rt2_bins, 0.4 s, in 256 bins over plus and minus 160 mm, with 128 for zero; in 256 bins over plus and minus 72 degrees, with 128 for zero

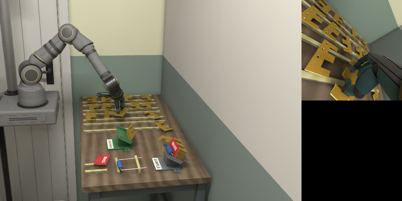R 495 -10 894, 9 -2 -100, 46 89 3, 10, tips 14 22 91, 15 53 92, 5 37 53. Base. Camera 321 -1751 1626, 17 92 -36, 98 -17 3

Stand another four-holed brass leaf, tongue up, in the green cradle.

0 131 94 141 138 116 87 255 128 128 128 128 128 128 128 128 128 128 128 128
